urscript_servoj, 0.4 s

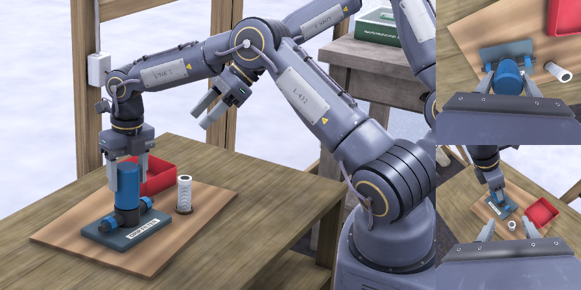R joints 2 38 31 100 133 -19 5, 552 27 247, 46 51 -73, 75 -66 0, 59. L joints -19 64 -37 56 13 66 155, 633 186 132, 0 0 -100, -34 -94 0, 63. Torso joints 537. Base. Camera -222 1300 837, 45 -79 -40, -86 -51 4
servoj([0.0358, 0.6685, 0.5365, 1.7524, 2.3260, -0.3378, 0.0923]) # right
rq_move(119) # right
servoj([-0.3289, 1.1091, -0.6386, 0.9848, 0.2345, 1.1533, 2.7026]) # left
rq_move(110) # left
set_torso([0.537])
set_base([0.000, 0.000, 0.0000])

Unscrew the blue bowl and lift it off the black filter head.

servoj([0.0369, 0.6679, 0.5386, 1.7516, 2.3275, -0.3399, 0.0910]) # right
servoj([-0.2497, 1.0707, -0.4446, 0.9751, 0.0388, 1.1502, 1.9890]) # left
set_base([0.000, 0.000, -0.0003])
